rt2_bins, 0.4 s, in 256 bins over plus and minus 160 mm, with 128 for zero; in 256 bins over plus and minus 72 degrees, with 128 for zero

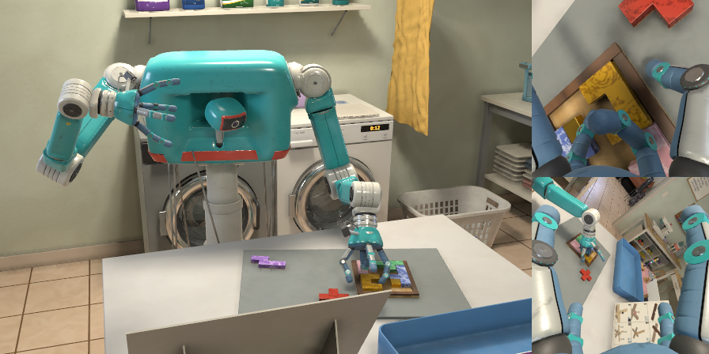R 427 -92 443, -7 98 -19, 99 8 8, 126, tips 0 -73 123, 72 0 123, 0 72 123, -72 0 123. L 490 363 30, 58 -7 -81, -4 -100 6, 63, tips 0 39 123, 97 0 107, 0 -38 123, 17 0 79. Camera 1769 74 765, -94 3 -34, 4 100 -1

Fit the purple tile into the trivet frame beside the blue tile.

0 128 128 128 128 128 128 0 128 128 128 128 128 128 128 128 128 128 128 128 128 127 137 128 128 128 121 128 128 128 128 128 128 128 128 128 128 128 128
